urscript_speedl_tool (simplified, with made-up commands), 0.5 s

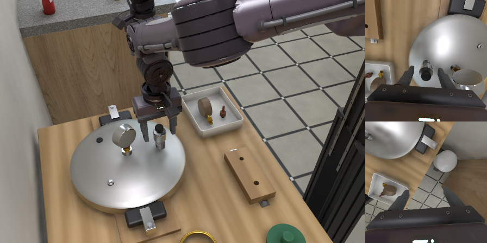R -107 607 894, 0 100 -1, -81 1 59, 90. L -62 673 646, 0 100 0, -93 0 -37, 62. Base. Camera 779, 0 70 71, 100 0 0

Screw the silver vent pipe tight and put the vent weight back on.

right: speedl(in_tool([0.000, 0.000, 0.000, 0.00, 0.00, 0.00]), a=5)
right: rq_move(47)
left: speedl(in_tool([0.041, -0.017, -0.156, 0.00, 0.00, 0.00]), a=5)
left: rq_move(112)
set_base([0.000, 0.000, 0.000])
